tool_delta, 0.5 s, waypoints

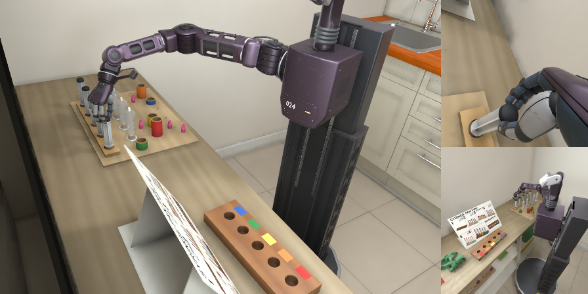R -344 625 1058, 0 100 0, -32 0 -95, 24, tips 13 20 105, 20 56 105, 5 57 106, -8 33 56, -18 33 50. Base. Camera 765, 3 56 83, 100 -6 0

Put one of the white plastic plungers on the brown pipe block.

R502501469500501501483t501515497i499495499m500491497r500500497l501500498 B500500500
